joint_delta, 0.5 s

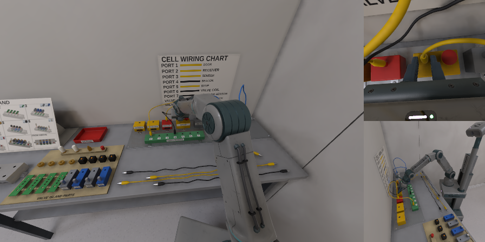R joints -30 36 5 83 -22 28 30, 670 358 78, 56 20 -81, 34 -94 -1, 23. Torso joints 373. Base. Head 14 37. Camera 8 172 579, 77 20 -61, 25 -97 0

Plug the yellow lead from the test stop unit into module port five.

R502481504512503508497499 B500500500 E500500
